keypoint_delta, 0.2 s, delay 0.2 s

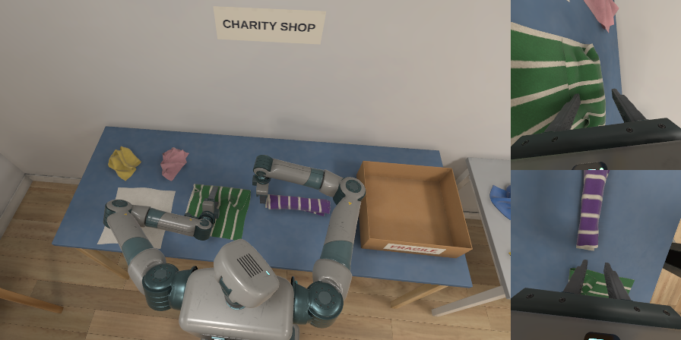R 14 1287 663, 0 100 0, -11 0 -99, 40. L -218 1373 710, 9 50 86, 6 -87 50, 77. Base. Camera 2245, -1 85 53, 100 2 0

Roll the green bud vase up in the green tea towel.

R500500500 L496492463500505501500510490 B500500500
